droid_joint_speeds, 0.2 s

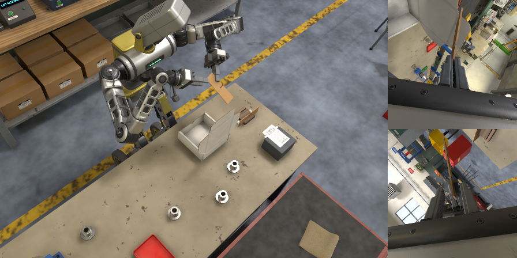R joints 76 26 -35 122 -107 77 138, 405 19 333, 44 81 -38, -52 -11 -85, 30. L joints 102 60 -66 133 -106 58 160, 423 89 315, 72 -58 -38, 52 10 85, 2. Torso joints 341. Base. Camera 1026 -787 1429, -35 45 -82, 71 70 8

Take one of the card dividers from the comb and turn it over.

[-0.04, -0.19, -0.23, -0.18, -0.31, -0.13, -0.03, 0.73, 0.01, -0.01, 0.00, 0.00, 0.00, 0.01, 0.01, 1.00, 0.000, 0.000, 0.000, 0.00]
